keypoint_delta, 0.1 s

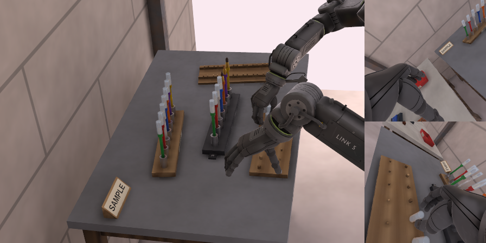R 164 1068 1555, 0 100 0, -81 0 -59, 25, tips 13 21 104, 20 58 105, 6 58 105, -8 34 55, -18 33 50. L 80 812 1006, 0 100 0, 97 0 -22, 81, tips 13 10 103, 18 -89 104, 3 -90 105, -11 -90 102, -24 -88 86. Base. Camera 1929, -5 56 83, 100 9 0

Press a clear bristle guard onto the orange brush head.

R500517500504500502497499497t500500500i500500500m500500500r500500500l501500499 L500500500 B500500500
